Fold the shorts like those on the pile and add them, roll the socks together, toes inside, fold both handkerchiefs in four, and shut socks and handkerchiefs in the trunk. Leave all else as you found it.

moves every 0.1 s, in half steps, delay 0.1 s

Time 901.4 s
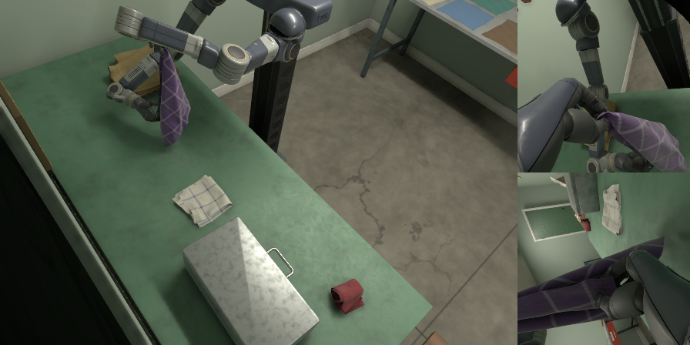C553 R428764521588453496528559424000t515542622i521556625m504558624r488555622l472557609e428749597 L435696516504599513473514405000t512452621i520445625m504444625r487450622l473447609e494673480

Rt502518492i499490496m500495498r500498500l500498500
Rt503523489i499487495m500494497
Rm500494497r500499500l500499500
hold
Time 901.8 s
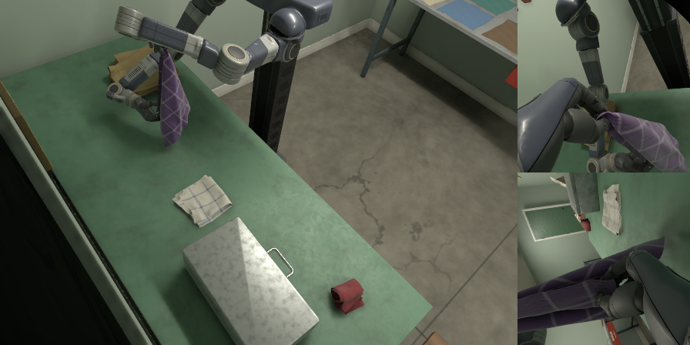C553 R428764521588453496528559424000t515545622i520556625m504557624r488554622l473556609e428749597 L435696516504599513473514405000t512452621i520445625m504444625r487450622l473447609e494673480

Ri500486494r500499500
Rt503520490m501494498l500499500
hold
hold
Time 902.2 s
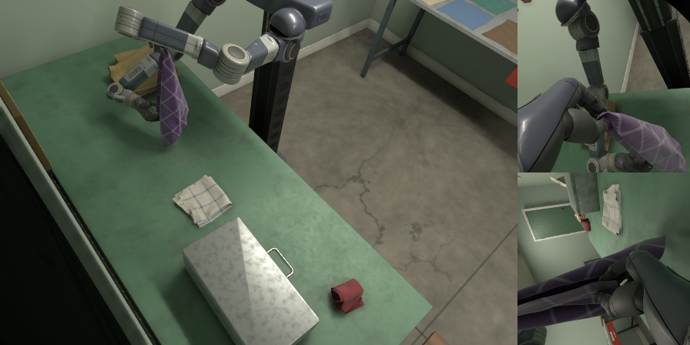C553 R428764521588453496528559424000t516546621i522556625m504557624r488553622l473555609e428749597 L435696516504599513473514405000t512452621i520445625m504443625r487450622l473447609e494673480

Ri498486494
hold
hold
hold
